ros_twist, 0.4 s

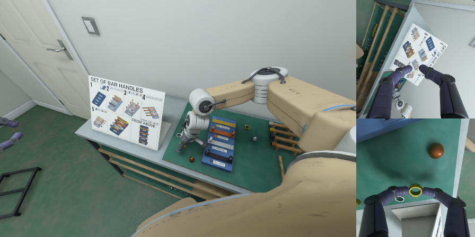R 367 -200 837, 20 10 -97, -46 89 0, 25, tips 0 -21 130, 0 20 130. L 460 271 1131, 55 -51 -67, 77 0 64, 14, tips 0 16 146, 0 -15 147. Base. Head -26 49. Camera 85 -35 1411, 59 -29 -75, -44 -90 0

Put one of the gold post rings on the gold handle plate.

right_twist: {linear: {x: 0.004, y: 0.003, z: -0.001}, angular: {x: 0.00, y: 0.00, z: 0.00}}
right_gripper: {position: 0.009}
right_thumb: {thumb_x: 0.000, thumb_y: 0.000, thumb_z: 0.000}
right_index: {index_x: 0.000, index_y: 0.000, index_z: 0.000}
left_twist: {linear: {x: 0.004, y: 0.005, z: -0.003}, angular: {x: 0.00, y: 0.00, z: 0.00}}
left_gripper: {position: 0.014}
left_thumb: {thumb_x: 0.000, thumb_y: 0.000, thumb_z: 0.000}
left_index: {index_x: 0.000, index_y: 0.000, index_z: 0.000}
cmd_vel: {linear: {x: -0.001, y: -0.002}, angular: {z: 0.010}}
head: {pan: 0.00, tilt: 0.00}
